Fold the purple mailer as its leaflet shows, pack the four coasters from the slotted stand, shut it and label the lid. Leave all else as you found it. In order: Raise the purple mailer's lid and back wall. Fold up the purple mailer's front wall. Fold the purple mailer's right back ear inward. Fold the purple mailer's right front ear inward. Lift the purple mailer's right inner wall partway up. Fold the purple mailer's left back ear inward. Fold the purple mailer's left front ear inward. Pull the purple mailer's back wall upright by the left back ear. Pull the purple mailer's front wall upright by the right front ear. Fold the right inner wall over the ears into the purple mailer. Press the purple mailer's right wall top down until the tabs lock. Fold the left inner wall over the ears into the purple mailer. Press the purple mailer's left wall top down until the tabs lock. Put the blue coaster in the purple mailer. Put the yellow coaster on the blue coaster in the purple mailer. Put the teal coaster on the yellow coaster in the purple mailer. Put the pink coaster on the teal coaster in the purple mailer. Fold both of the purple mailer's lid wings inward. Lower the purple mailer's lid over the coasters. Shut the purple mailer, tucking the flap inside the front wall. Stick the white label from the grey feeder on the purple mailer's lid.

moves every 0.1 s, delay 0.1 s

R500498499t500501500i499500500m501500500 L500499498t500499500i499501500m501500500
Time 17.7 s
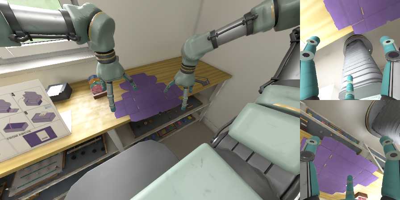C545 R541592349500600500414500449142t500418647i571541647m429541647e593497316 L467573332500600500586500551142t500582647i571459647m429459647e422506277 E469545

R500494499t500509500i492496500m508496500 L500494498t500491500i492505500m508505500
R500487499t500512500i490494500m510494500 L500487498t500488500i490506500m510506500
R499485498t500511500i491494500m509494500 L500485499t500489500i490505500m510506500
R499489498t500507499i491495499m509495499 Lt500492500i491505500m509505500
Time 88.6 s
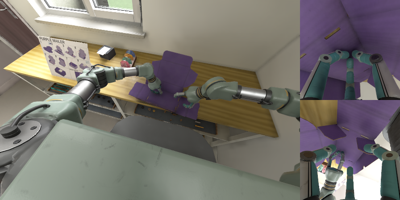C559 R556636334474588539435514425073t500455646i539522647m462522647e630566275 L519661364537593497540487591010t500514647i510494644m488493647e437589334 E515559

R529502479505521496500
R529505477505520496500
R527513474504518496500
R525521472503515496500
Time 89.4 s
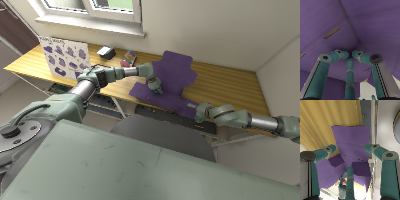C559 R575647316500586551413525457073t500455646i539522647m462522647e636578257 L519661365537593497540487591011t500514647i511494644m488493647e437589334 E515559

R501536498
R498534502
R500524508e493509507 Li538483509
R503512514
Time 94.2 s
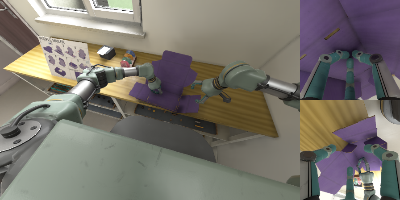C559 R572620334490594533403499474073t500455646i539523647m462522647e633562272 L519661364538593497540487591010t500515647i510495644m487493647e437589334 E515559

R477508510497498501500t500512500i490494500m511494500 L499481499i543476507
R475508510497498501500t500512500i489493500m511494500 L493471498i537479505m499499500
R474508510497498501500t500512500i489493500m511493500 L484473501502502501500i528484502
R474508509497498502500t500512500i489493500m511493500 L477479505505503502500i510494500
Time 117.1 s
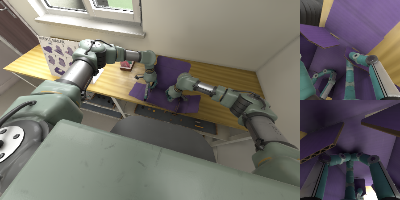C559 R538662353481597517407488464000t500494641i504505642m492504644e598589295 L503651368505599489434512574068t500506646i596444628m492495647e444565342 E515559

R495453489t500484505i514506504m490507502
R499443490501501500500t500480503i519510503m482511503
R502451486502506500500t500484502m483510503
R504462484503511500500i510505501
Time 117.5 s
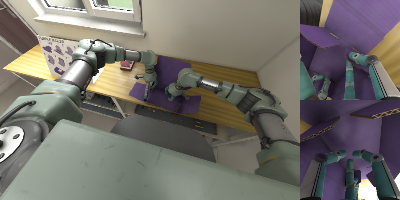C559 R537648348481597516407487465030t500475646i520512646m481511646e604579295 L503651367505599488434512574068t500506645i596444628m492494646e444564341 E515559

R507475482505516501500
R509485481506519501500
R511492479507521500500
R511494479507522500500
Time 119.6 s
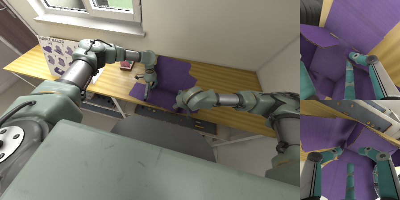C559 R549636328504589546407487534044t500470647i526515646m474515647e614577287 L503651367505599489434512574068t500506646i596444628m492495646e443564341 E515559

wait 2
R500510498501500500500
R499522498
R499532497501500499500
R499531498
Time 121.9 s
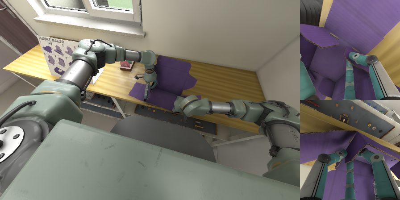C559 R549648328505588547407487534016t500488647i516509648m484509648e613586284 L503651367505599489434512574068t500506646i596444628m492495646e443564341 E515559

Ri491495497m509495497
Rt500506498i491494497m510494496
Rt500508497i491493497m510493496
Rt500511495i491492496m509492495
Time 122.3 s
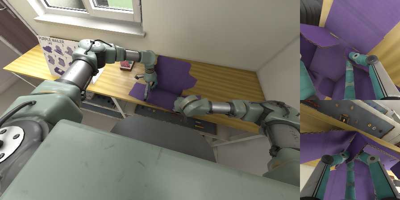C559 R549648328505588547407487534004t500491647i509506647m491506647e613586284 L503651367505599489434512574068t500506646i596444628m492495646e443564341 E515559

Rt500512494i490491494m510490494
Rt500513492i489489492m510488492
Rt500514491
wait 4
R502501504493500503500
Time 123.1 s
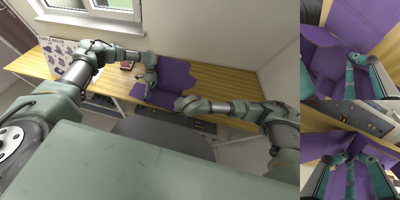C559 R549648328505588547407487534002t500492646i508505647m493505647e613586284 L503651367505599489434512574068t500506645i596444628m492495646e443564341 E515559

R503503508486499505500
R504504512481499507500
R504505513480499508500
R504506513480499509500
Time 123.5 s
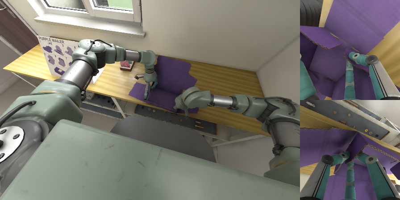C559 R550650331498595530407487536001t500492646i507505647m493505647e614581286 L503651367505599489434512574068t500506645i596444628m492495646e443564341 E515559

R504506512480499509500
R503507512480498509500
R502507511481498508500
R501505508487499506500
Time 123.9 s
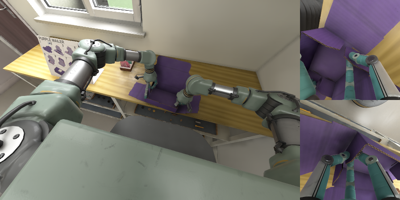C559 R551653335488599506408486537001t500491646i508505647m493505647e612579289 L503651367505599489434512574068t500506645i596444628m492495646e443564341 E515559

hold
Rt500503499i497498497m502497498
Rt500505498i495496496m503495497
Rt500508497i494495495m504493496
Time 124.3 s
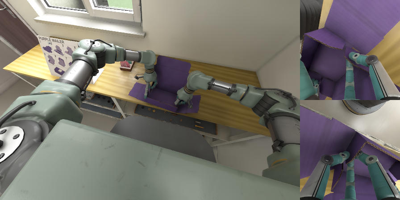C559 R551653336485599500409486538002t500491647i508505646m493506646e611579290 L503651367505599489434512574068t500506646i596444628m492495646e443564341 E515559

Rt500511496i491492493m506491495 L500499499501500500500
Rt500513494i489491492m507489494 L499500498505500498500
Rt500515494i490490493m508487494 L498500498510500496500
L498500498513499495500
L498500498513499494500
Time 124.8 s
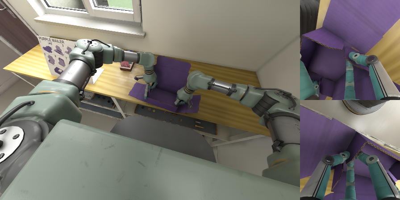C559 R551653336485599500409486538001t500492648i507505646m493505647e611579290 L503651367508600498434507575068t500506645i596444628m492495646e439564341 E515559

L499499498509500496500
L500499498505500498500
Lt500497499i502499498m507506496
Lt500496497i504499497m510508493
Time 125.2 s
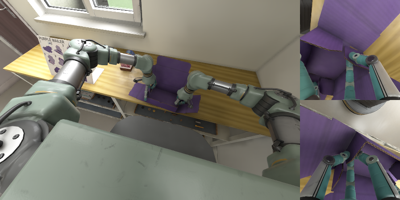C559 R551653336485599500409486538001t500492648i507505646m493505647e611579290 L503651367512599506434503575069t500506646i597444627m492495647e436564341 E515559

Lt500494496m511509492
Lt500492495m511510492
Lt500490495i498500502m511511492
Lt500489495i499499501m510511492
hold
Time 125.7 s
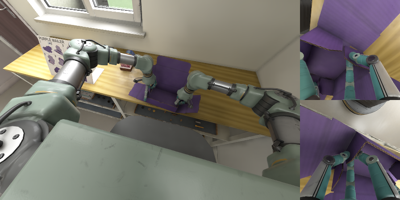C559 R551653336485599500409486538001t500492648i507505646m493505647e611579290 L503651367512599506434503575071t500506645i600442624m492495646e436564340 E515559

L500498499
Lt500498499i501500499m506504497
Lt500497498m509507494
Lt500496496m511509492
Lt500494495i501500499m511510492
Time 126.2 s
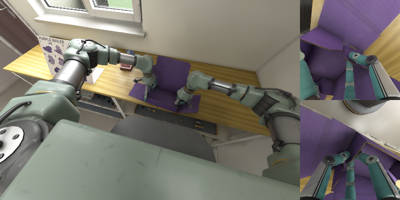C559 R551653336485599500409486538001t500492648i507505646m493505647e611579290 L503651367512599506434503575072t500507646i600442624m492494646e436564340 E515559

Lt500492494m510511492
Lt500490495
Lt500489495
Lt500487496m510511492
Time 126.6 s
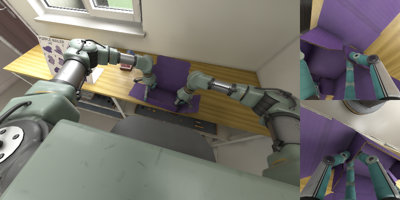C559 R551653336485599500409486538001t500492648i507505646m493506647e611579290 L503651367512599506434503575071t500507645i601443624m492495646e436564340 E515559

hold
Lt500488496
hold
hold
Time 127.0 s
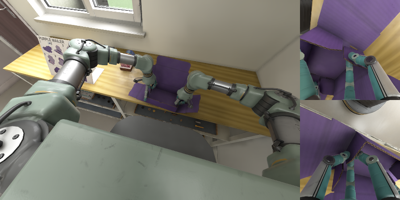C559 R551653336485599500409486538001t500492648i507505646m493506647e611579290 L503651367512599506434503575071t500504647i601443624m492493647e436563340 E515559

hold
hold
Rt500492499i506503500m494503500
hold
Rt500492499i506503500m494503500
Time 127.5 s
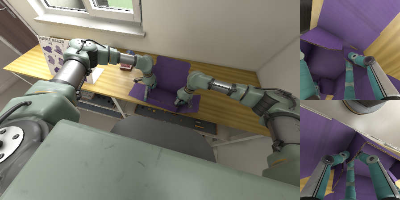C559 R551653336485599500409486538009t500487647i510507646m491507646e611579290 L503651367512599506434503575071t500503647i601443624m492493647e436563340 E515559

Rt500492498i506503499m494503499
Rt500490500i506503499m494503499
Rt500489501i507504500m493503500
Ri509505501m491504501
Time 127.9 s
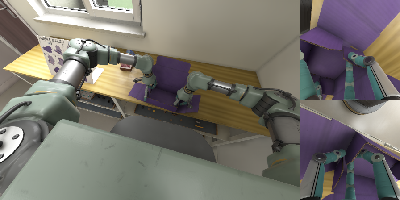C559 R551654336485599500409486538027t500475647i517511645m484511646e611579290 L503651367512599506434503575071t500503647i601443624m492493647e436563340 E515559

Rt500496500m492504501
hold
Rm497501500
hold
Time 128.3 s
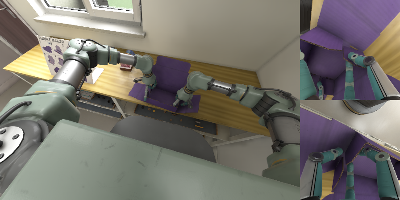C559 R551654336485599500409486538040t500471647i524514646m476514647e611579290 L503651367512599506434503575071t500503647i601443624m492493647e436563340 E515559

hold
R500479495t500496500i504502500m496502500
R500460491501499500500t500488500i512506500m489506500
R501451488504496498500t500485500i514508500m486508500
R501458487507493496500i511506500
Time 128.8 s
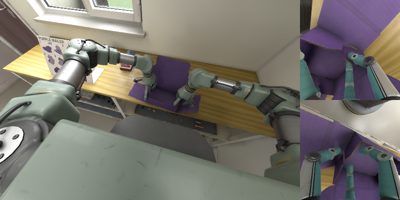C559 R551644334486599502408486536061t500461647i533519647m467519647e614573289 L503651367512599506434503575071t500503647i601443624m492493647e436563340 E515559

R501471487510489494500t500494500
R502482487512486492500
R502489487514484491500
R502492488515484490500
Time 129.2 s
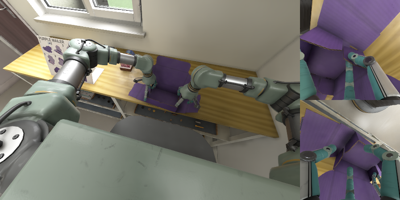C559 R552636330493599514403490520073t500455647i539522646m461522647e617568288 L503651367512599506434503575071t500503647i601443624m492493647e436563340 E515559

R502492488515484491500
R503493487515484491500
R503493487515484491500
R505494486515484491500
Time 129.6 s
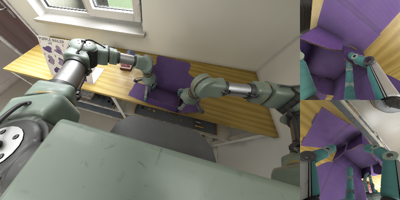C559 R553634326499595531400499500074t500455647i539522646m461522647e619568286 L503651367512599506434503575071t500503647i601443624m492493647e436563340 E515559

R512498483514484490500
R520503480513485489500
R530511477511486487500
R537518476509487486500
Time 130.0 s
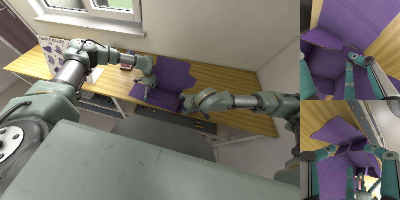C559 R559634321504589546402513483074t500455647i539522646m461522647e624571279 L503651367512599506434503575071t500503647i601443624m492493647e436563340 E515559

R541528478506490488500
R539533481503493491500
R527526488502496495500
R514513494
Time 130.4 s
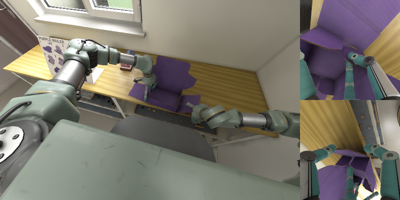C559 R572644315509585552407526474074t500455647i539522646m461522647e632577265 L503651367512599506434503575071t500503647i601443624m491493647e435564341 E515559

R503503498
L499499499
hold
hold
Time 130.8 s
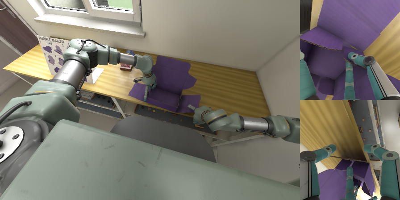C559 R574646315509585552407527474074t500455647i539522646m461522647e632577264 L503651367512599506434503575071t500503647i601443624m492493647e436564340 E515559

hold
R502499507
R505499515
R508499522500499500500
R509499523
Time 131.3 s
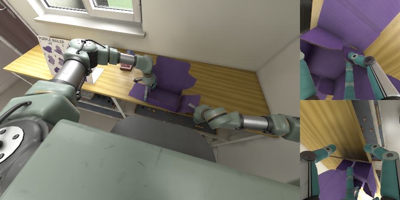C559 R575646319509585552407527473074t500455647i539522646m461522647e632576264 L503651367512599506434503575071t500503647i601443624m492493647e435564340 E515559

R509499523
R507497522
R500486520502505500500
R492473518503510499500
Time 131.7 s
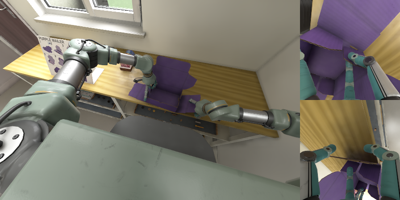C559 R578645327510585552407527474074t500455647i539522646m461522647e632574267 L503651367512599506434503575071t500503647i601443624m492493647e435563340 E515559

R484464515504513499500
R480462514504514499500
R475466515505514500500
R470472515505512502500
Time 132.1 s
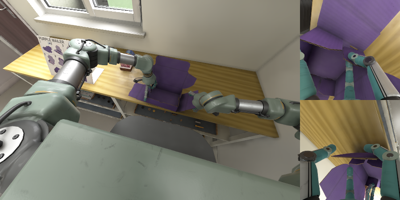C559 R572633332519582554404528491074t500455647i539522646m461522647e626571278 L503651367512599506434503575071t500503647i601442624m491493647e435563340 E515559

R465478516505511503500
R465483516504510504500
R475489511503507503500
R487494505
